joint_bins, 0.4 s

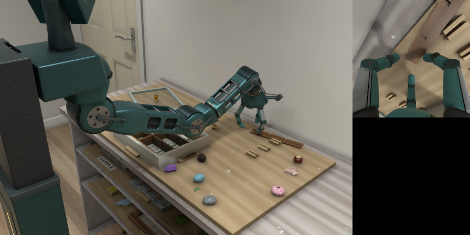R joints 5 62 58 14 -77 162, 730 -24 51, 9 2 -100, -96 -26 -9, 61, tips 0 -38 153, 33 19 152, -34 20 152. Torso joints 507. Base. Camera -258 -804 694, 55 71 -45, 79 -62 -1

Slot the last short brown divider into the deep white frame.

135 146 91 129 133 122 108 128 128 128 128 128 128 128 128 128 128 128 128 128
